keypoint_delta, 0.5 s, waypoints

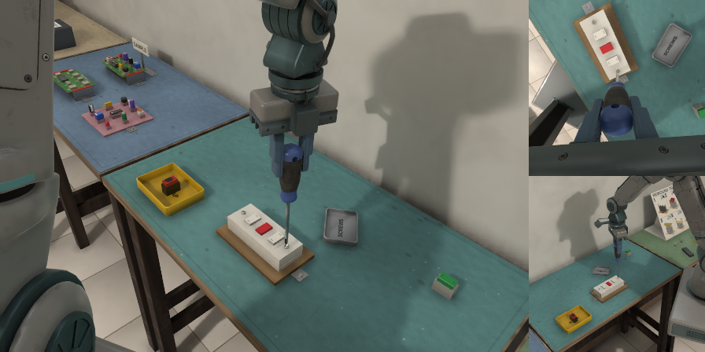R 46 365 506, 1 100 0, 93 -1 36, 31. Base. Camera 589, 1 61 79, 100 -2 0

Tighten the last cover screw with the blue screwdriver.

R502499500546501476452501523 B500500500
